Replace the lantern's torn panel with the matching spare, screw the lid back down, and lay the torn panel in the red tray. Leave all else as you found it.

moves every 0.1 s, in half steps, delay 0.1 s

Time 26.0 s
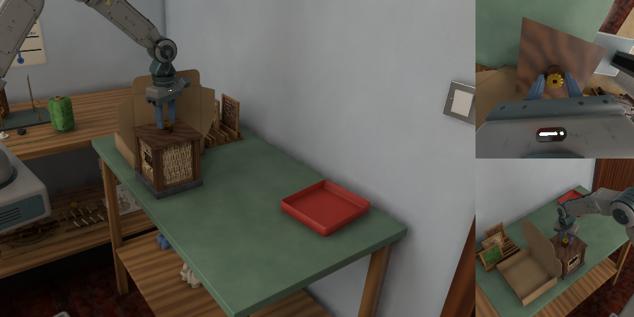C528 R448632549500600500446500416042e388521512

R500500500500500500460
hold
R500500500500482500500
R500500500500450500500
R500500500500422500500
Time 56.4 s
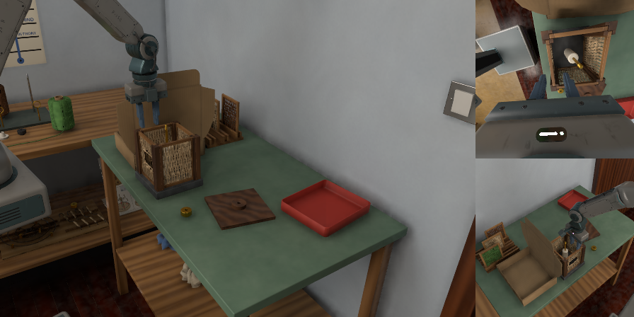C528 R436628539501600501584499555034e390513489

R492500503498498501500
hold
hold
R500520500
R500542500
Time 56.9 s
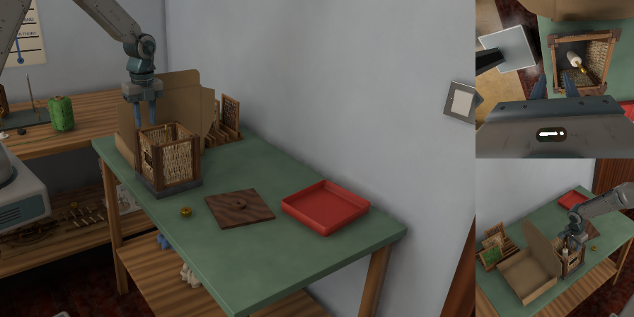C528 R434628540500600499583500556034e390513490

R503560501
R503564501
R500554500
R500540500
R500520500
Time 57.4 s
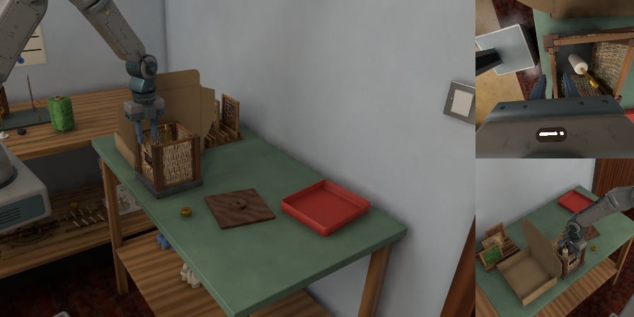C528 R435643540500600499583501556034e397518495

R500506500
hold
R499500498502500499466
hold
hold
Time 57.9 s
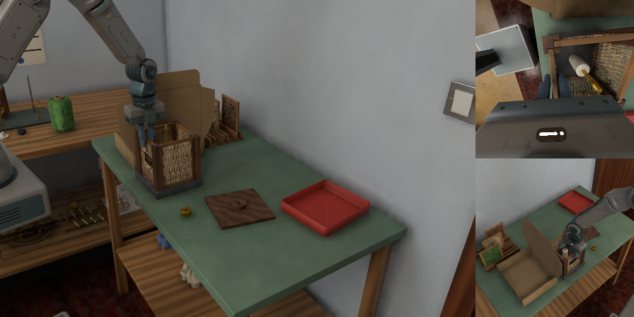C528 R434645540500600500583500556007e398520496

hold
hold
hold
R501478502
R501452502
R500430500500500500500
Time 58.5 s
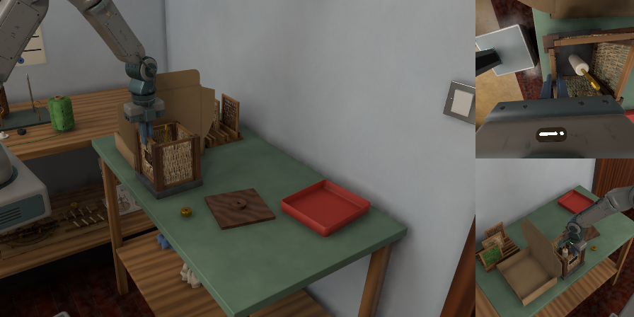C528 R435642540500600500582500557007e397519495

R500418500
R500412500
R500410500
R500410500
R502410499
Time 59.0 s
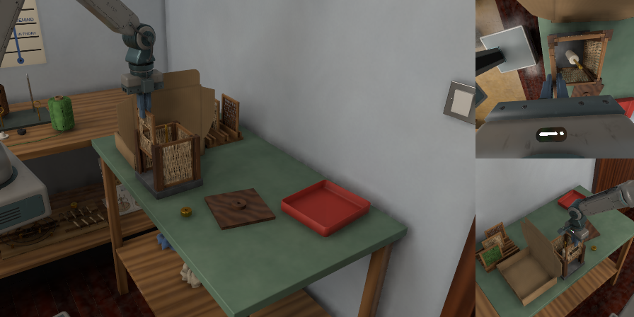C528 R435619540500600500583500556007e386511488

R504412500
R517416497502498499500
R551434491506496494500
R585460484509494492500
R605488479511492491500
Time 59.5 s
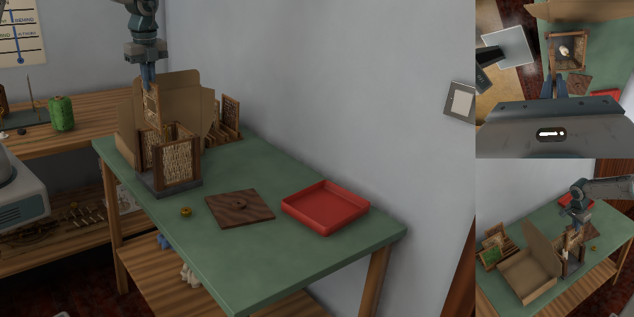C528 R442598538503600503581496558007e379507483

R611506477512492490500
R608518479511494488500
R608524479511494488500
R605530479511492488500
R605532479511492488500
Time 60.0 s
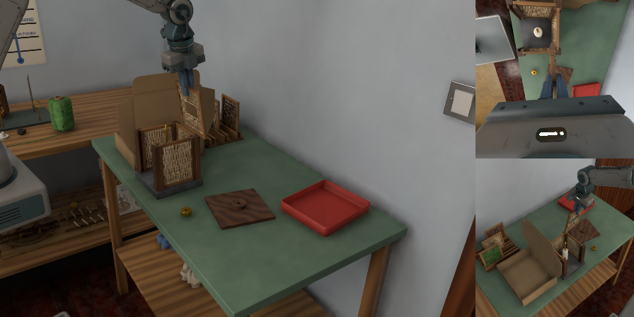C528 R470602533511599513576483563007e393513481

R602536478510492486500
R600540479510494486500
R600542479510494486500
R600544482511494488500
R595550482511492488500
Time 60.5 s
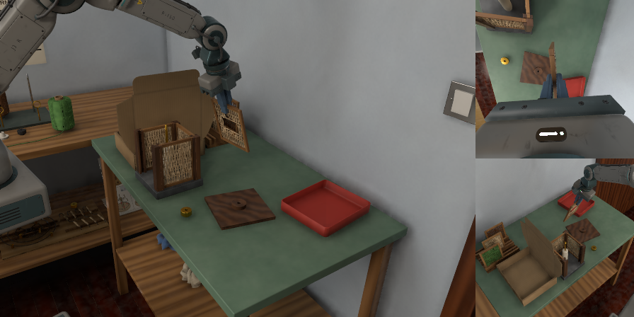C528 R498612527520595524569469565007e410525477

R595554482510492486500
R591558483510494486500
R586562483510494486500
R577568487509494487500
R564570488509496487500
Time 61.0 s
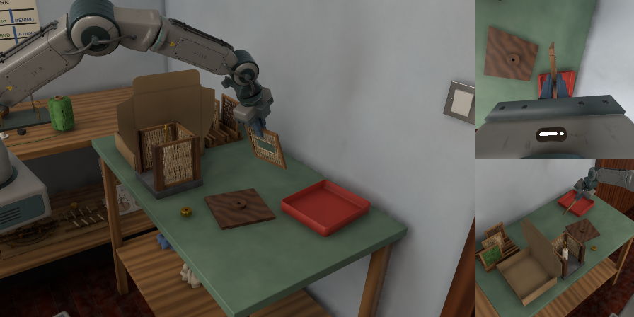C528 R522628522528590534560456566007e427544472

R539560494506496491500
R518544498504498495500
R506522501
R501508502
hold
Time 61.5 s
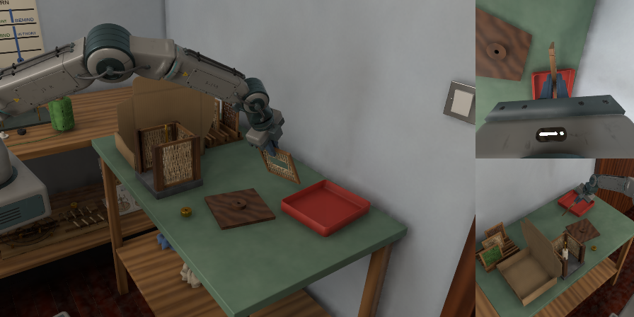C528 R530640520532587538556450566007e434557469

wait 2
B501500499
B508500496
B521500489
B535499480
B547499473
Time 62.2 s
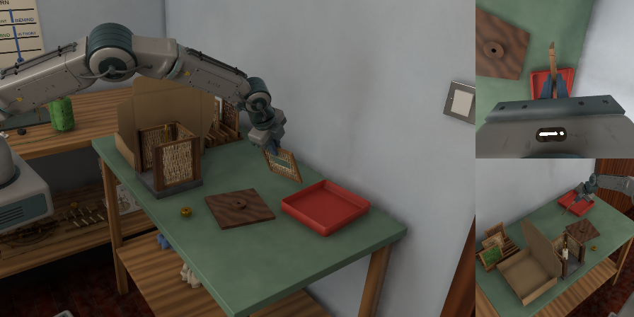C528 R533639520533587538557450565007e437557471

R502502499 B556498469
B560498468
B560498468
B555499473
R499498498 B546499477
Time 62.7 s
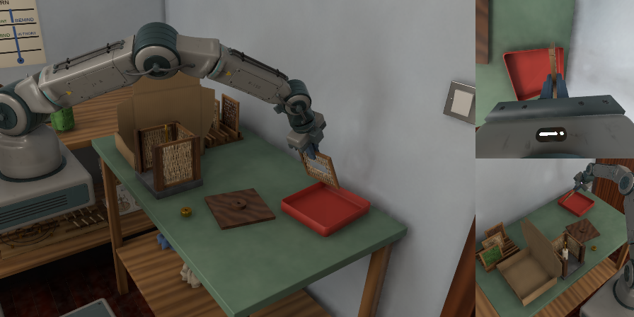C528 R561640517536587534564450558007e460557478

B534499481
R497496499 B520500488
hold
hold
hold
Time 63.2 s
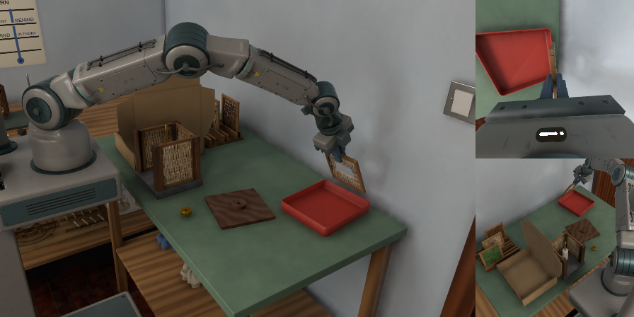C528 R576640514538587532568451554007e473557481

hold
hold
hold
R499518503
R499538506
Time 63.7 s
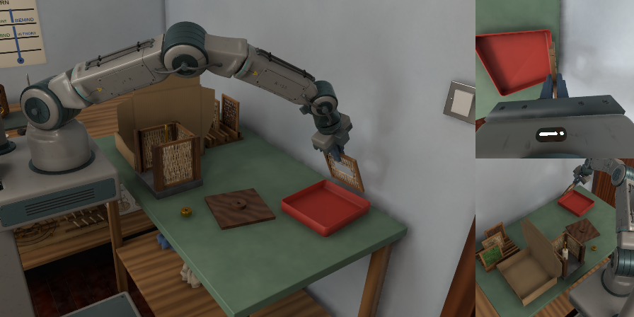C528 R576640514538587532567450555007e472557481

R500556507
R499558506
R498548504499498498500
R499534503499498498510
R500516500500500500507
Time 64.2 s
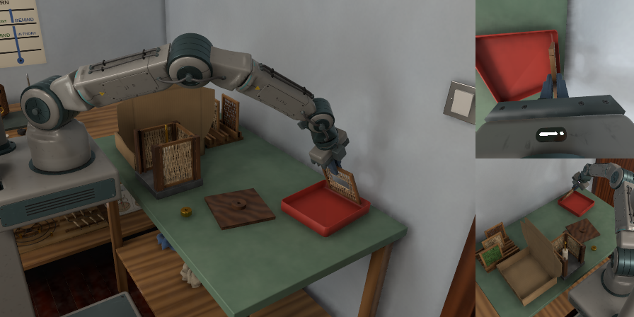C528 R575652516538587532567450555007e475564481

hold
hold
R497502499500500500514
R490514492
R479526482500500500522
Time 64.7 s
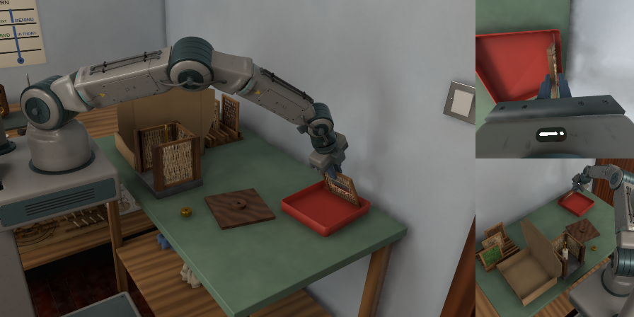C528 R575655516538587532567450555026e476565481

R472540475
R471552476500500500508
R472560478
R477560482
R482556486
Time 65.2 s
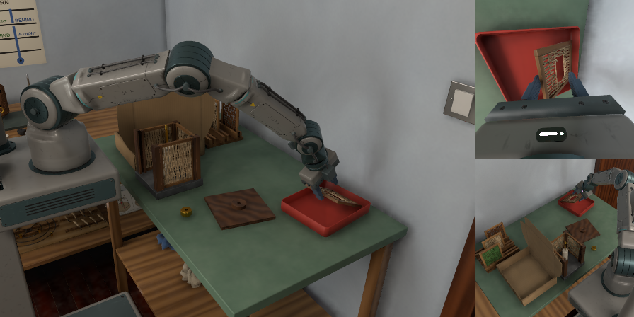C528 R569666510538587532567450555056e475567475

R485548488
R486528490
R487510487
R492502491
hold
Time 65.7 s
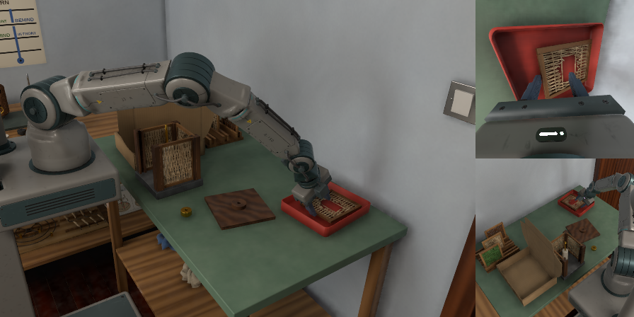C528 R564676507538587532567450555056e475571471

hold
hold
R496478498
R492454495
R492434495
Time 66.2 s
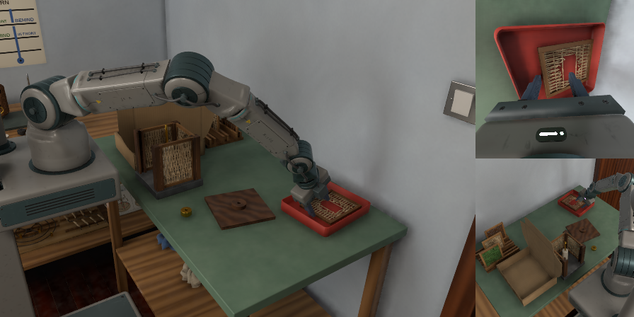C528 R564675506538587532567450555056e474570470

R495430503
R498444539498500501500
R497460578498500504500
R486470601495502508500
R474472601494502509500
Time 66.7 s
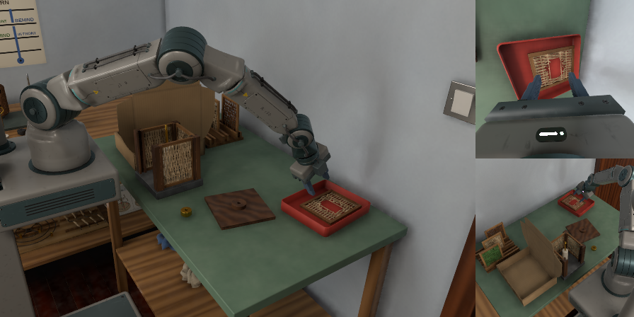C528 R563660513537587531568451555056e472558476

R465472598495502508500
R461474596495502508500
R460474594494500509500e483464586
R455476594494500509500
R455474594495502508500
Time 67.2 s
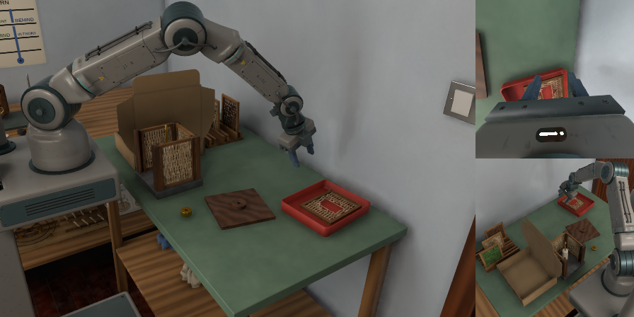C528 R554653540531591526572460556056e469548498

R454476593495502508496
R452476592494502509500
R450476593494502509497
R450476593494502509500
R451476590495500508500
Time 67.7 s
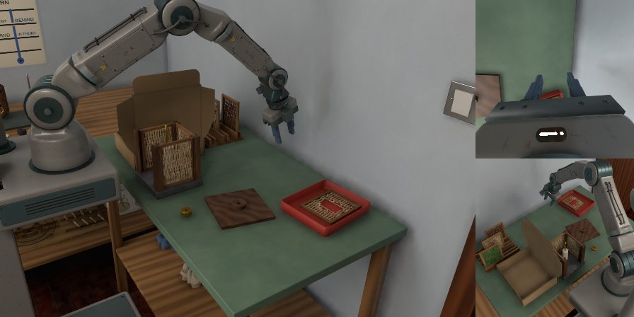C528 R542646565525595521576468557049e463542518

R448478590495500508500
R447478588494502509495
R446478591494502509500
R446478591494502509500
R444480587494502506500
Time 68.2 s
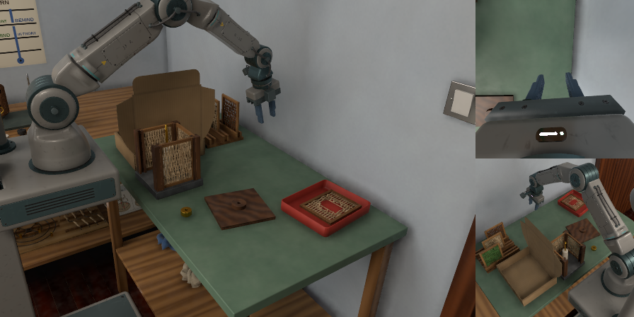C528 R528640589518597515579477557044e455541534

R444480587494502506495
R442480588495500508500
R442480588494500509497
R440482585494502509500
R438482586495502508500
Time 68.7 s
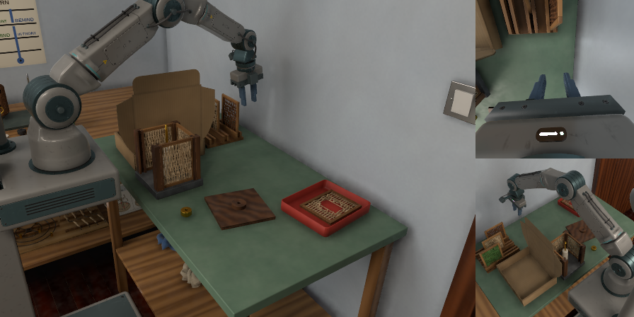C528 R513634613512599509581485557036e449545549

R437484584495502508500
R436486583494502509500
R432488580494502509500
R429490578495502508500
R428496569495502508500
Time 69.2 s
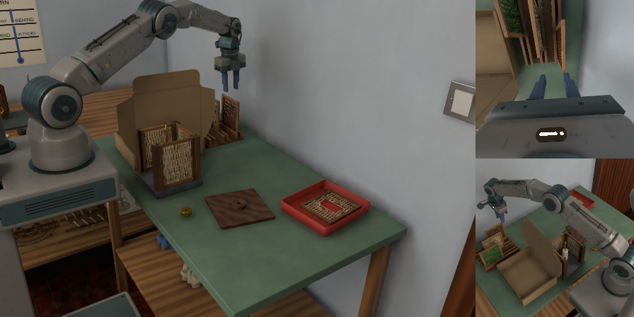C528 R496630636504600503583494556036e443556564

R429502559494502506500
R442510536
R456512513
R478506499501500502500
hold
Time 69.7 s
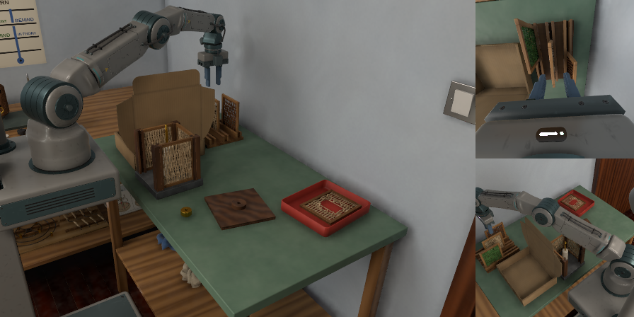C528 R480631649501600500584499555036e435564573

hold
hold
hold
R500500500
R500512500
